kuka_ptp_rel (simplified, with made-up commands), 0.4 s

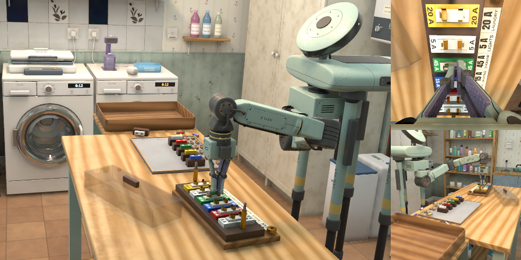R joints -80 108 79 80 74 104 80, 669 342 93, 1 1 -100, -99 -11 -1, 3. Torso joints 605. Base. Camera 1213 1740 708, -30 -91 -28, -95 30 6

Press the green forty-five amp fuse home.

PTP_REL {A1 0.02, A2 0.78, A3 -0.26, A4 -0.54, A5 -0.62, A6 0.43, A7 0.26}
GRIP(6.9)
